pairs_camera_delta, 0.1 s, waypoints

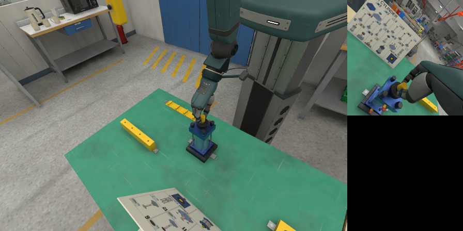R 102 7 584, 11 68 73, -71 56 -42, 5, tips 15 34 124, 16 62 125, 7 45 62. Base. Camera 645, -11 -68 -72

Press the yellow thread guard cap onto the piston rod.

position x=+1 y=+2 z=+3 rotation rx=+0.2 ry=+0.1 rz=-0.1 grip=+2 thumb thumb_x=+0 thumb_y=-2 thumb_z=+0 index index_x=+0 index_y=+2 index_z=+0 middle middle_x=+0 middle_y=+0 middle_z=+0 | base forward=+1 left=+0 turn_left=+0.0
